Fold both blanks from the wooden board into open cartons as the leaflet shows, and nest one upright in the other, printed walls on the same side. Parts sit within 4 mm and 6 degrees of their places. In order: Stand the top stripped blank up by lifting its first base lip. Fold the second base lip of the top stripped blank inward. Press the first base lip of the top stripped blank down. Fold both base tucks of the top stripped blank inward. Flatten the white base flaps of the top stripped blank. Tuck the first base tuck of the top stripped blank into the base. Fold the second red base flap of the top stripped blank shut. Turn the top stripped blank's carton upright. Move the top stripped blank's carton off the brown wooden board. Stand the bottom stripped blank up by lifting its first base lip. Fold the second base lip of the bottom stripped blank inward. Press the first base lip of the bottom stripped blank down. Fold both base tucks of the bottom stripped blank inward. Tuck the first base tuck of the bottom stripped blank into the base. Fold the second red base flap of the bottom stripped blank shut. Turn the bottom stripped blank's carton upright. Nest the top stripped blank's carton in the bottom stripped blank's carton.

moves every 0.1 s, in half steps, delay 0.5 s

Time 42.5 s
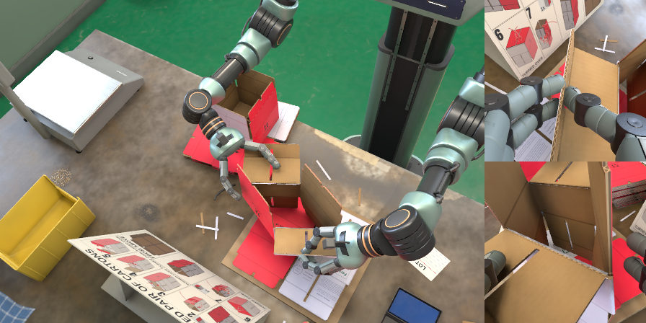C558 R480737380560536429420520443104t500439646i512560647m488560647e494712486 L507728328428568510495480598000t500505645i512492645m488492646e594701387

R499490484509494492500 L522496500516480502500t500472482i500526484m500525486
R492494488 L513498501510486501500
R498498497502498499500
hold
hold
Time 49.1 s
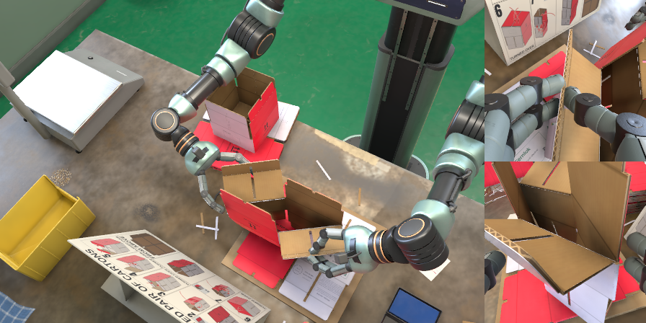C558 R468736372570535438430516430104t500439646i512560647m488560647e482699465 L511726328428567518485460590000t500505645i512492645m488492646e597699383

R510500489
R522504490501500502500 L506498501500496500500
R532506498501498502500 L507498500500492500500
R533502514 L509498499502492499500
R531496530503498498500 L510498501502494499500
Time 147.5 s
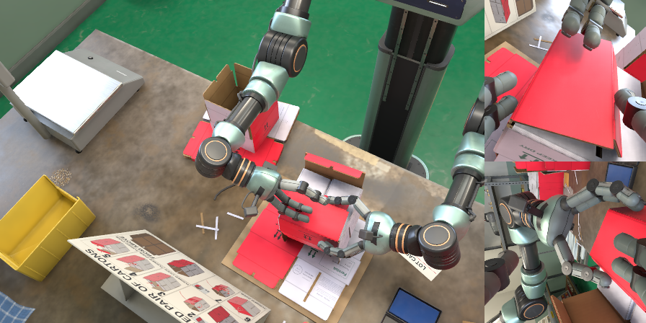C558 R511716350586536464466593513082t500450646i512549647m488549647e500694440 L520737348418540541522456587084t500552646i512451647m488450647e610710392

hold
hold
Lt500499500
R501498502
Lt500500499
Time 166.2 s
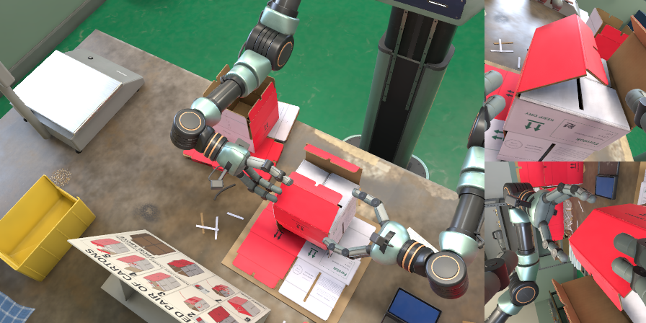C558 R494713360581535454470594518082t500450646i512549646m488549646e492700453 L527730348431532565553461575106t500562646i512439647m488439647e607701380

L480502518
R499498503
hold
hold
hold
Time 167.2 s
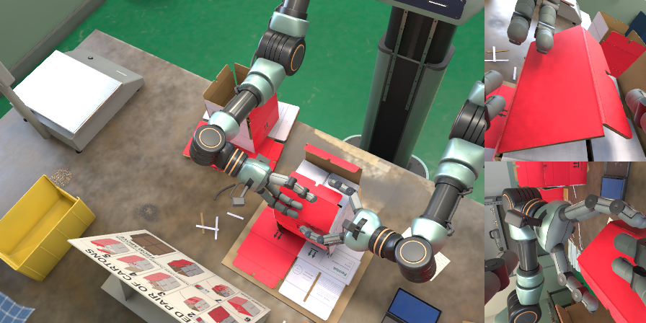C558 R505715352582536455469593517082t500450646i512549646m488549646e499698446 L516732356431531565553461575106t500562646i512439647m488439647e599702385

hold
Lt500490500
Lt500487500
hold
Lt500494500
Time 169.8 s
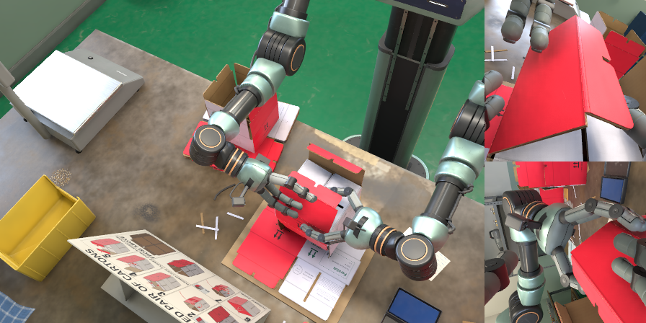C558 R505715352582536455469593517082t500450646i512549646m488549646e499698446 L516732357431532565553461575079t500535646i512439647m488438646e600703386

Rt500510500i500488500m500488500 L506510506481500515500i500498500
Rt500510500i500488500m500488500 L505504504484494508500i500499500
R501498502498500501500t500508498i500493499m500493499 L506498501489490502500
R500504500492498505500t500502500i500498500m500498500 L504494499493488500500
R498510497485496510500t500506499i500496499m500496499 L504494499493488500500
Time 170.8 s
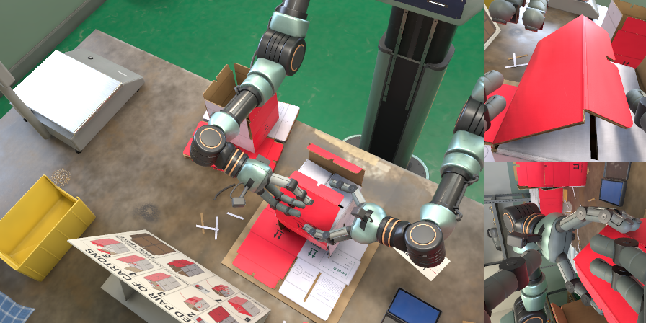C558 R504716351581536454466593513042t500470645i512529646m488529646e499698446 L518734357423536553550482585105t500562646i512440647m488440646e605709393

R500522500483496514500 L506494501493488500500
R503516501483496514500 L504494499493488500500
R506512501483496514500 L504494499494488502500
R507508503483494514500
R508504504483494514500
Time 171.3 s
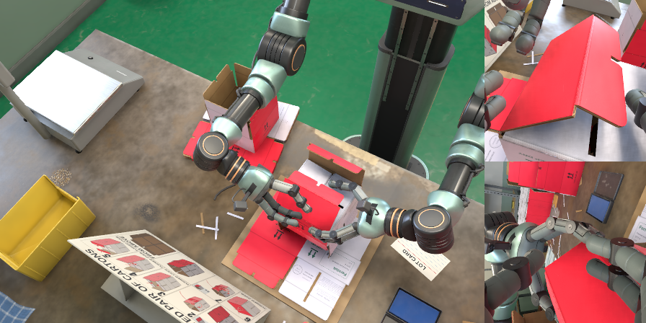C558 R503724350578539451453588495037t500473645i512526646m488526646e500699446 L519733356417539541539488591105t500562646i512440647m488440646e610712399

R508504504484496515500 L501492502
R509506503484496515500 L501488502
R509510503481494515500 L501484502
R509516506483494514500 L501484502
R505510504
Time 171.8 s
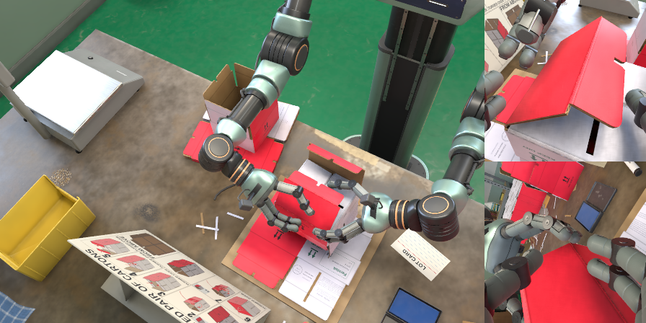C558 R504728349576540448443579478038t500472645i512527646m488527646e501700447 L520732355414541531531493595105t500562646i512440647m488440646e613715404

R504502502498500504500
R501500502
hold
hold
R505500508495496503500
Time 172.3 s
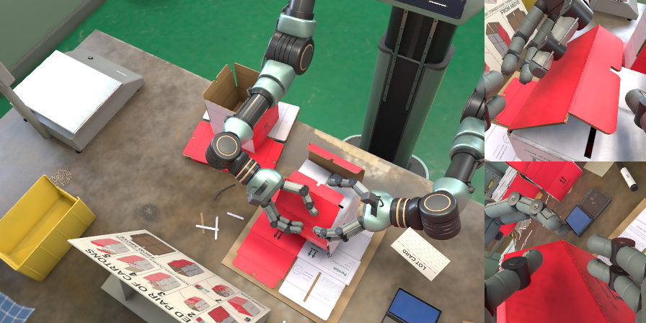C558 R506731350572542445435567464038t500472645i512527646m488527646e505703450 L520729355414541531531493595105t500562646i512440647m488440646e613715403

R509502513490494507500
R510504512488494508500 L502498503497500499500
R509504511488494508500
R507502510492496505500
hold
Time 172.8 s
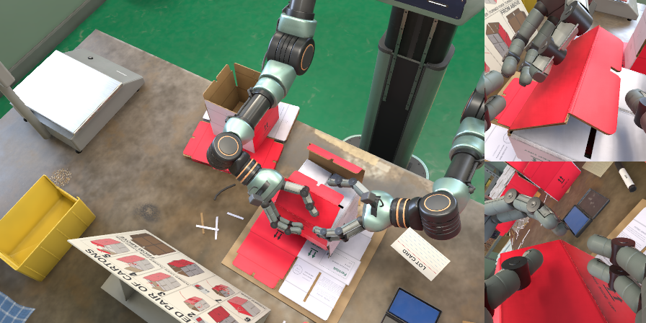C558 R506732350572543445434566464038t500472645i512527646m488527646e505704450 L519729355414541531531493595105t500562646i512440647m488440646e613715403

R501498502
hold
hold
L500496500
L498496497
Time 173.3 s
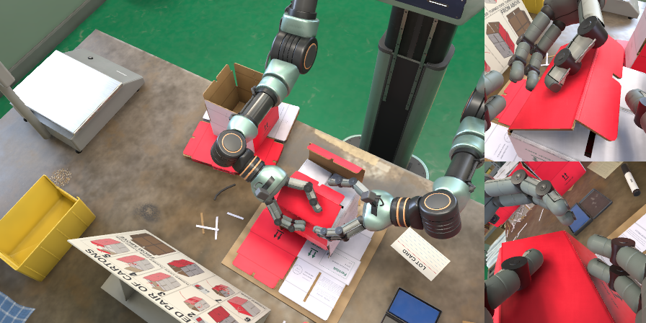C558 R508733352572542445432558455038t500472645i512527646m488527646e507706453 L520730355414541531531494595105t500562646i512440647m488440646e613715404

L498502497
L499508498502500499500
L499508498
L497508499
L497508499t500499500
Rm500499500 L499506498t500498500
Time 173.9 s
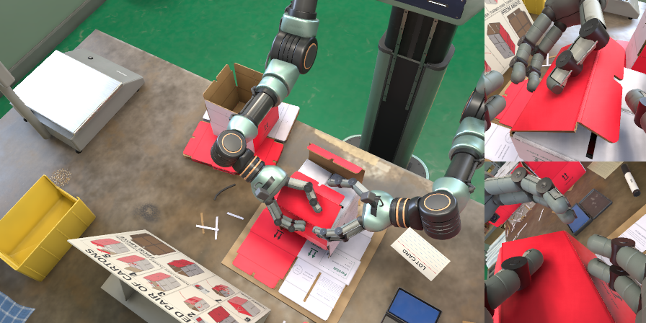C558 R508733352572542445432558455038t500472645i512527646m488527646e507706453 L519729355414541531531494595105t500562646i512440647m488440646e613714403

L498506497
Rm500498500 L497506495t500497500
L497502499
hold
Rm500498500 L501500502
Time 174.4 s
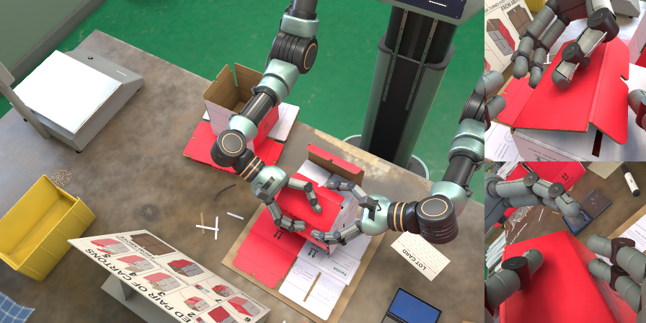C558 R508733352572542445432558455039t500472645i512527646m488528646e507706453 L519732354415541531531493595106t500563645i512440647m488440646e612714402

Rm500498500 Lt500498501
Rm500497500 L501498502
hold
R501500502502500499500 L500500500
L498504497
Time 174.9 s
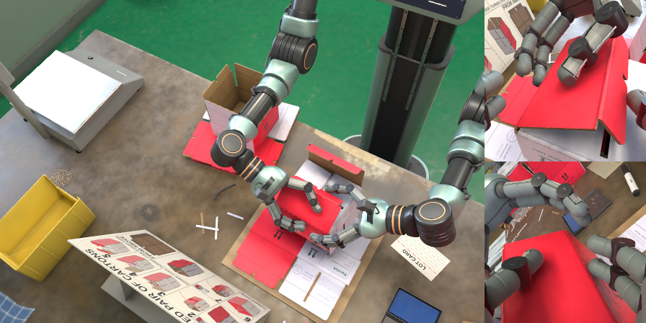C558 R508733352572542445432558455038t500472645i512527646m488528647e507706453 L518733353414541531531493595105t500562645i512440647m488440646e611714402

R502498503 L497504495
R502498503498500501500 L495504496
L495502496t500497501
R502500503498498501500 L497502495
R503500505497498502500 L497500495
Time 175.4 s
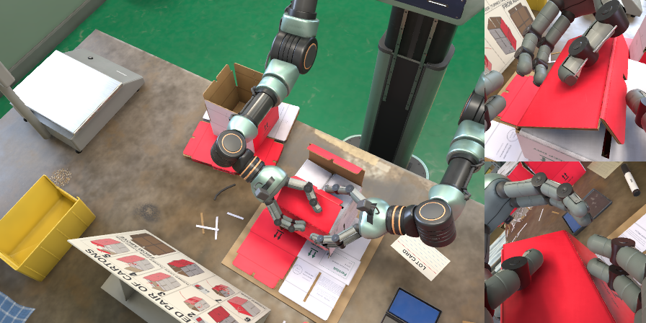C558 R508733352572542445432558455038t500472645i512527646m488527647e507706453 L518734353415541531531493595105t500562646i512440647m488440646e611714401

R502498503497498502500m500499499 L498500497t500498500
R504498502498498504500 L497500499
R504500502496498505500 L497498499
R503500505495498503500
R503500505497498502500m500499500
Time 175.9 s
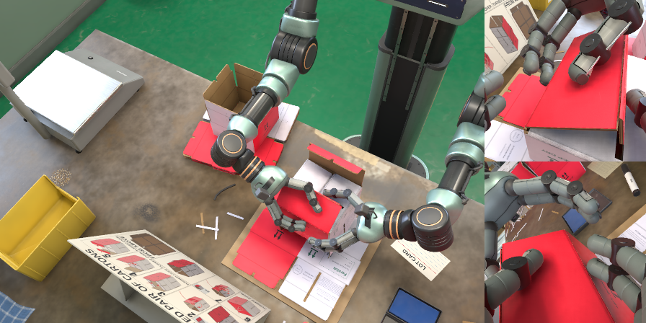C558 R508734352572542445432557454038t500472645i512527646m488527647e507706453 L517735351415541531532493595104t500561646i512440647m488440646e610713400

R502500503497498502500 Lt500498500
hold
hold
R502498503498498501500
R502500503495496503500t500499500 L502498503
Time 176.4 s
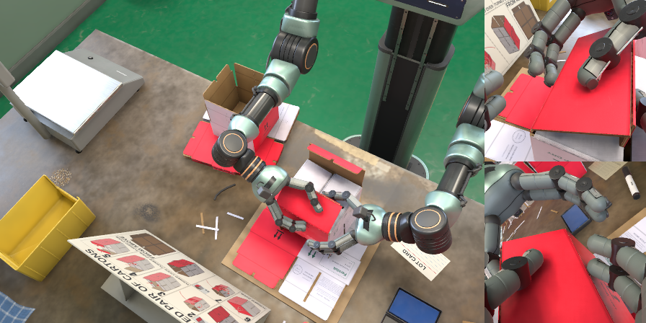C558 R508734352572542445431553451038t500472645i512527646m488527646e508706453 L516735350415541531531493595105t500561646i512440647m488440646e609712399

R502500503493496504500
R503500505494498506500 L502498503
R503500505496498505500 L502498503t500499500
R502500503497498502500 L503498505
R502500503
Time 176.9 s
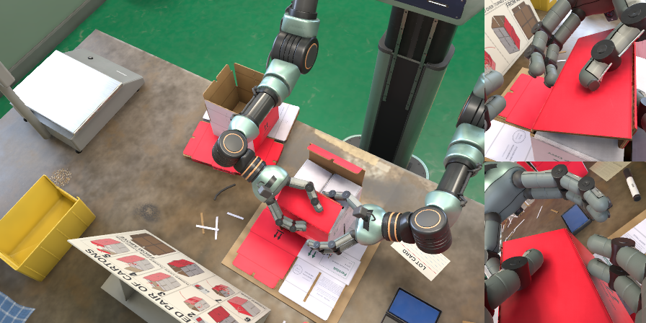C558 R509734352572542445431552449038t500472645i512527646m488527646e508706453 L516735350414541531531493595105t500561645i512440647m488440646e609712399

R502500503498498501500 L503498505
Rm500500501 L503498505
Rm500501500 L503498505
R502500503499500503500 L503498505t500501500
Rt500501500 L503498505
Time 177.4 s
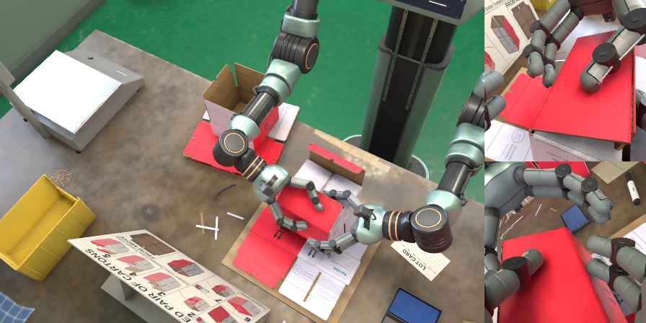C558 R509734353572542445431547445038t500472645i512527646m488527646e508706453 L516735351414541531531493595104t500561645i512440647m488440646e610713399

R502500503497498502500
hold
hold
hold
R499500503503500501500
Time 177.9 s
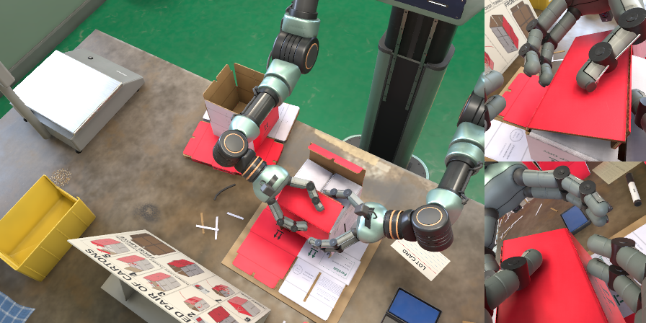C558 R509734353572542445431546444039t500471645i512527646m488527647e508706453 L517736351414541531531493595104t500561645i512440647m488440646e610713400

R499500503502502499500
R499500503502502499500
hold
R501498502502500499500
hold
hold
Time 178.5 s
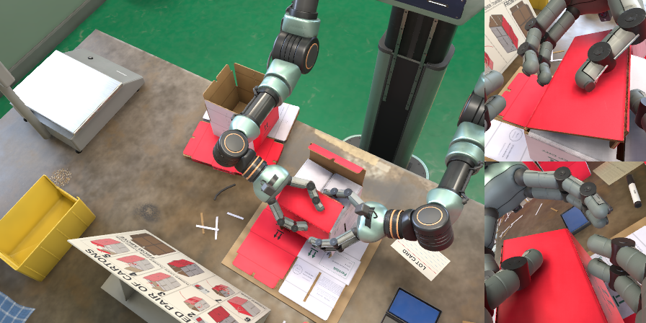C558 R509734353572542445431545443039t500472645i512527646m488527646e508706453 L517735352414541531531493595105t500561645i512440647m488440646e611713400

L502498503
hold
R501498502497498502500
R501498502494498506500
R501498502494498506500
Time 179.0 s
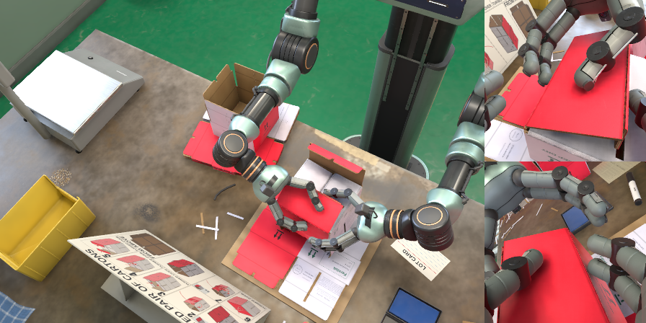C558 R509734353572542445431547445038t500472645i512527646m488527646e508706453 L517735351414541531531493595105t500562645i512440647m488440646e611713400

R502500503495496503500
R502502503495496503500 Lt500499501
R502502503495498503500 L502498503
R503502505496498505500 L505496508
R503504505496498505500 L507496510
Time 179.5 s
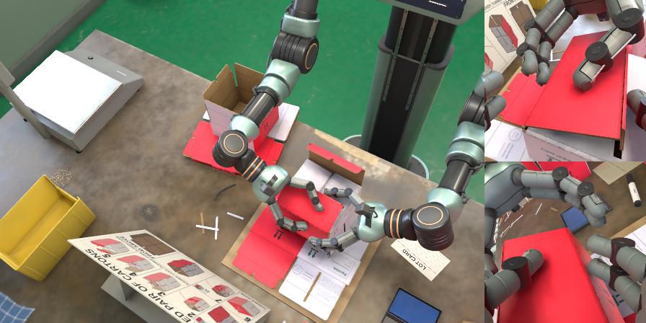C558 R509734353572542445431544443038t500472645i512527646m488528646e508706453 L517735352414541531531493595105t500562645i512440647m488440646e611713400

L505496508
Lt500500499
hold
hold
hold
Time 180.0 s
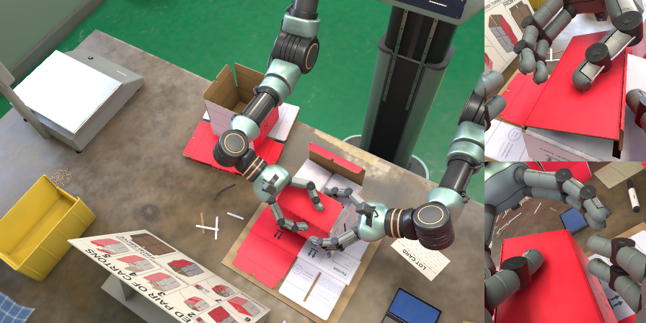C558 R509734353572542445431539439039t500472645i512527646m488528646e508706453 L518735352414541531531493595105t500561646i512440647m488440646e611713401

hold
hold
hold
R502502506503500498500 L498504501
R503502508505502497500 L497508499
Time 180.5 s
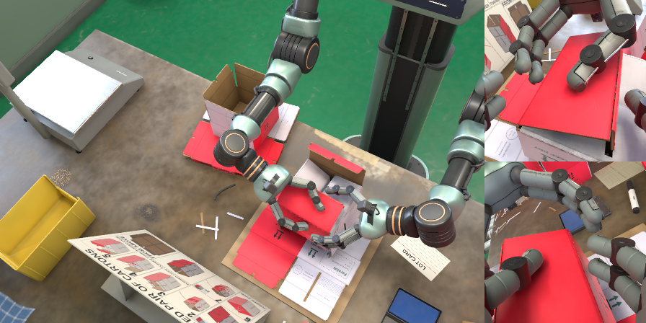C558 R509734353572542445431538439039t500472645i512527646m488528646e509707453 L518735353414541531531493595104t500561645i512440647m488440646e612714402

L498506497
L498502497
L498500497
Lt500499501
L497498499
Rt500499500 L496498498
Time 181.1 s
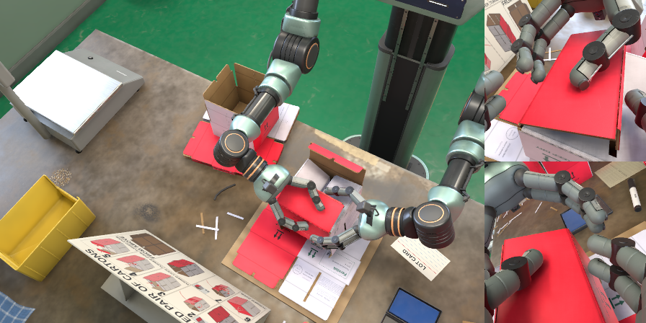C558 R510734353572542445431540440038t500472645i512527646m488528646e509707454 L518736353414541531531493595104t500561645i512440647m488440646e611714401

Lt500497501
Rt500498501 L497500499t500496501
Rt500497501 Lt500495501
L499498498t500494501
Lt500493501
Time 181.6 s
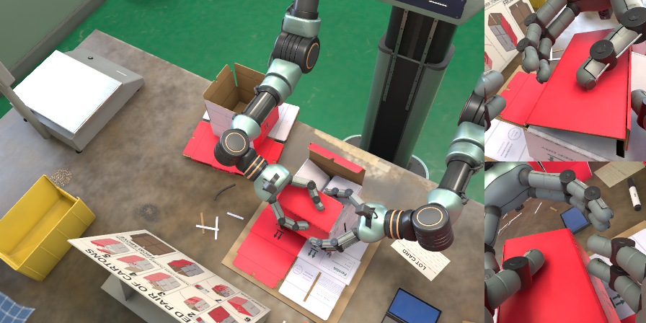C558 R510734353572542445431541440037t500473645i512527646m488528646e509707454 L517736352414541531531493595107t500564645i512440647m488440646e611713400

Rt500496501
Lt500492501
hold
Lt500492502
Rm500499500 Lt500492502
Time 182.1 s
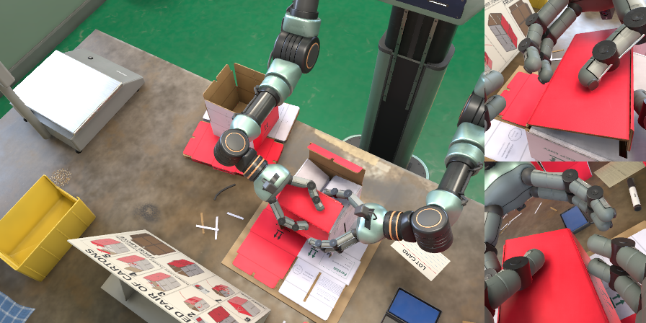C558 R510734353572542445431541440037t500473645i512527646m488528646e509707454 L517737351415541532532493595108t500565645i512440647m488440646e610713400

Lt500491502
R502502503503500501500
R502502503504502499500
R502502503503502498500m500498500 Lt500491501
R502500503503502498500t500497500
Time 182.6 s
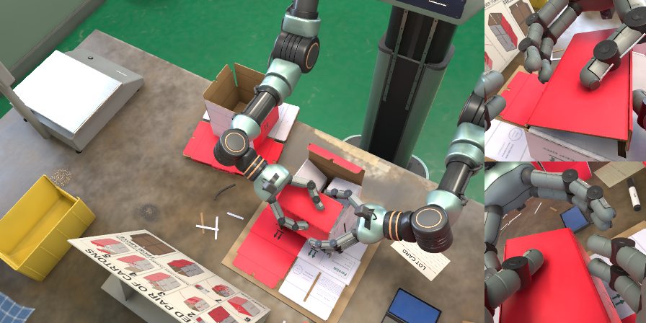C558 R510734353572542445431540440038t500472646i512527646m488528646e509707454 L517737351415541532532493595107t500563645i512440647m488440646e610713400

R501500504503502498500m500497500
R502500503503500498500
R502500503503500498500m500497499 Lt500495500
R502498503t500504499i500498500m500495499
Rt500509498i500494499m500492498 Lt500496500
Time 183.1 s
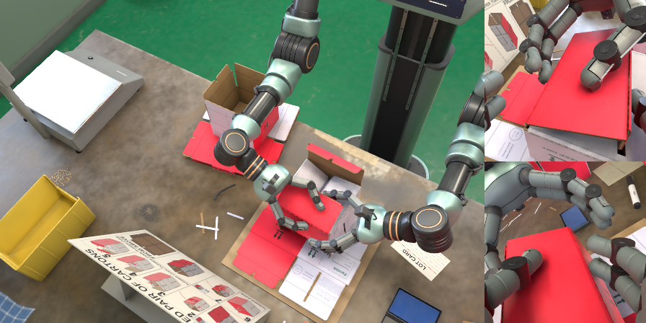C558 R509734353572542445430543442040t500471646i512527646m488529647e509707454 L517737351415541532532493595103t500560646i512440647m488440646e610713400

Rt500514496i500491498m500488497 Lt500497501
Rt500510497i500493498m500489497
Rt500505499i500496499m500490498 Lt500497501
Rt500490503i500508502m500501500
hold
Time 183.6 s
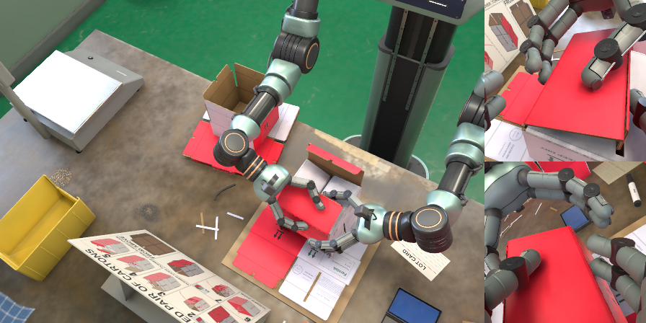C558 R509734353572542445431545443040t500471645i512526646m488529647e509707454 L517737351415541532532493595102t500559645i512440647m488440646e610713400

R502500506503502498500t500487503i500512502m500506501 L499498503
R499504506510506493500t500492501m500505501 L501498504
R498506504m500504500 L501498504
R498502501497498502500t500496500
R501498502488494508500t500497500m500500499 L501498504
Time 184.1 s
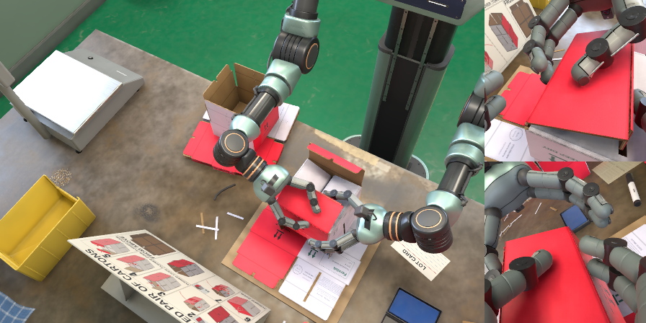C558 R509734353572542445431545443031t500477644i512522646m488528646e509707454 L517737351415541532532493595105t500561646i512440647m488440646e610713400

R504496502485492510500t500497500m500499500 Lt500498500
R505498504486492512500 L503496505
R504496502488492510500m500499500 L505496508t500499500
R503496501488494508500 L509498511t500501500
R503498501490496507500t500501500 L509496511
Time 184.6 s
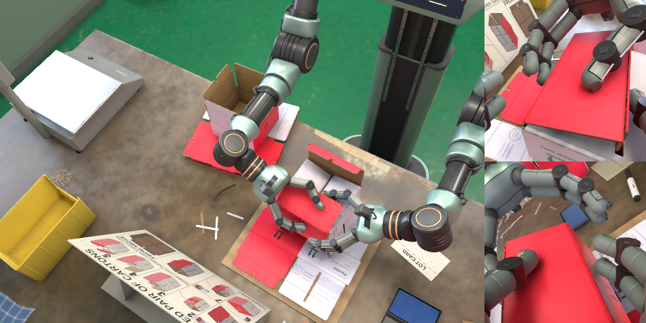C558 R509735353572542445431547445048t500467646i512531647m488534647e508707454 L517737351415541531531493595103t500560646i512440647m488440646e610713400

R501500502492496505500 L508494512t500502500
R501498502493496504500t500502500 L508494512t500502500
R501498502 L505496508
hold
hold
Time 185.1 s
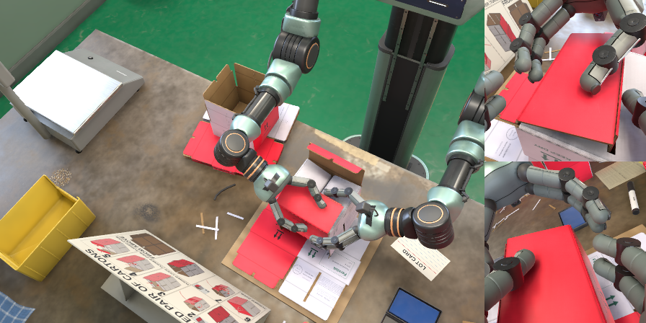C558 R509735353572542445431533436050t500465646i512531647m488532647e509707454 L518736353414541531531493595102t500559646i512440647m488440646e611714402

R502500503493496507500 L513492494
R505500504486490512500 L525486486
R508500504484490513500 L528484481
R507500503484490513500 L528484481
R505502504483490514500 L530484480
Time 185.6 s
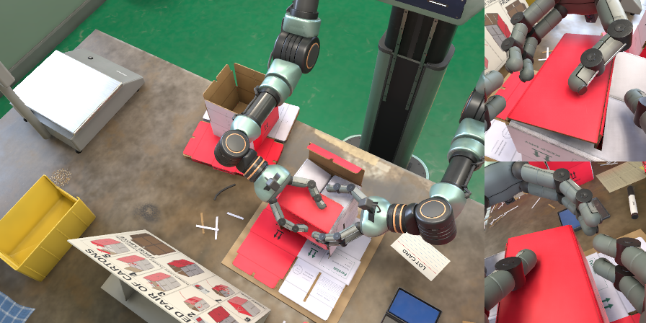C558 R510735353572542445432529433049t500466646i512531647m488532647e509707454 L519736355414541531531493595104t500561646i512440647m488440646e613714403

R505498504480490513500 L528484481
R507492503471484521500 L527484482
R507488500465478527500 L527484482
R506480501476484518500 L527484482
R501474502 L525486484
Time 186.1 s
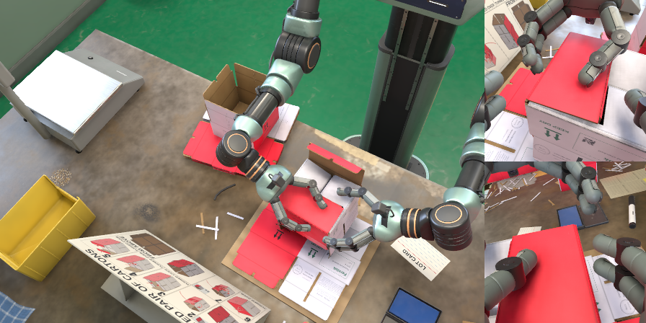C558 R511736354572543445435513425048t500467646i512531647m488532647e510707454 L525732350414541531531493595104t500561646i512440647m488440646e617714400

R501480502498500501500 L515490490
hold
hold
hold
R499498503
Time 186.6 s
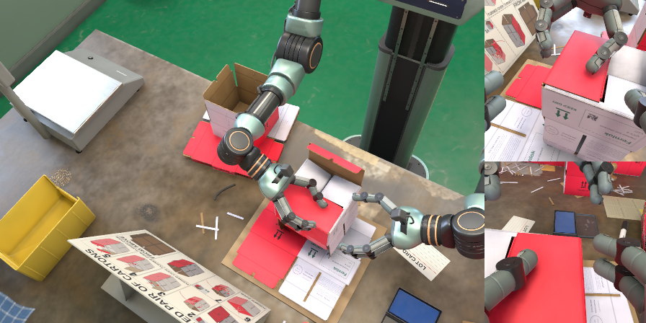C558 R512733353572542445446485417048t500467646i512531647m488532647e511707454 L533729344414541531531493595104t500561646i512440647m488440646e624712395

hold
R498498501
hold
R499498503
hold
hold
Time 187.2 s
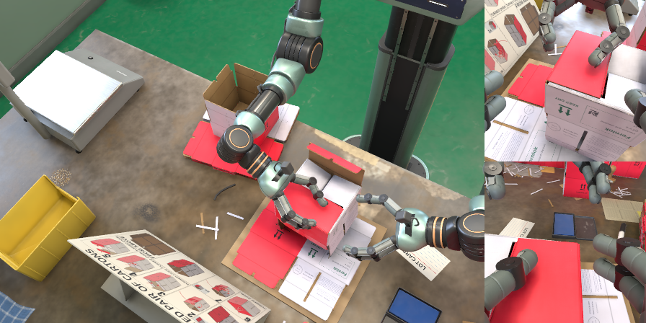C558 R512731353572542445446484417048t500467646i512531647m488532647e511708454 L534728343414541531531493595104t500561646i512440647m488440646e625712393

R497482521517512486500t500504500i500496500m500496500 L505492511503504501500t500496500i500503500m500505500
R491466542535524470500t500505500m500495500 L510482522507510503500t500495500i500504500
R482460553541528464500t500501500i500499500m500499500 L510472534508512502500i500504500m500505500
R474458558541528464500t500508498i500493499m500494499 L509466542507512500500i500504500m500504500
R471460565541526464500t500501500i500499500m500499500 L506460549507512500500i500504500
R473464572542526463500t500507499i500495499m500495499 L505456552507512500500t500498500
R481468577541526461500t500498501i500501500m500500501 L504458553507510500500t500499500m500503500
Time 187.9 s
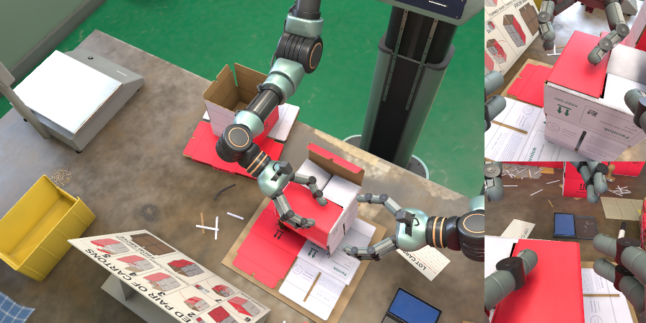C558 R511730355572542445443491419047t500468646i512531647m488532647e511708456 L534727344415541533533492594103t500560646i512440647m488440646e625712393

R489472586541526461500 L503456555509510499500t500491500i500508500m500509500
R503478592541526461500m500501500 L503456555508512497500t500498500i500502500m500502500
R516486590541526461500 L502460554506512498500i500499500m500498501
R530498583541526461500 L502466551504510499500t500503499m500495500
R545510569540524462500 L501472549504510499500
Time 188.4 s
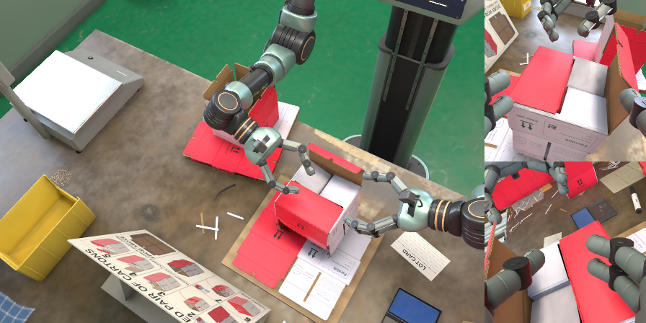C558 R505719371571540442429542443035t500474645i512526646m488527646e506713470 L537718355419538545543486589093t500556646i512446647m488446646e627712395

R559524550541524461500 L499478549506510498500t500501500
R567536525540524462500 L497486547505510497500
R568548494536522464500 L498496544503508498500
R566558466534520468500 L496504541503508498500
R558558445528516474500 L495508537503506498500
